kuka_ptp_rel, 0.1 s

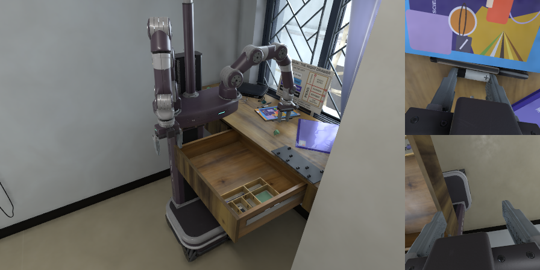R joints 24 -4 30 135 0 18 -24, 255 -275 1066, 1 -1 -100, 0 -100 1, 94. L joints 83 48 28 81 0 23 81, 113 602 895, 0 -1 -100, 27 96 -1, 48. Torso joints 824. Base. Camera 1100 -587 1696, -73 42 -54, 50 87 -1

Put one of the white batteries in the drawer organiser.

R: PTP_REL {A1 0.05, A2 0.04, A3 0.03, A4 -0.01, A5 0.03, A6 -0.06, A7 -0.08}
L: PTP_REL {A1 0.01, A2 -1.50, A3 -0.12, A4 0.94, A5 0.00, A6 0.67, A7 -0.01}
L: GRIP(38.3)
